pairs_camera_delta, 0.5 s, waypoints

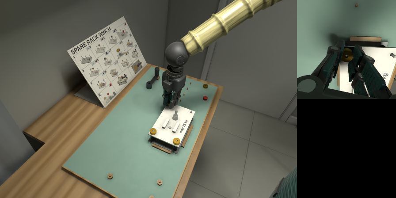R 96 10 878, -2 73 68, 74 47 -48, 20. Camera 701, 2 -72 -69

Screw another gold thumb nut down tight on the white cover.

position x=+1 y=+0 z=-1 rotation rx=-0.1 ry=+0.0 rz=+0.0 grip=+10
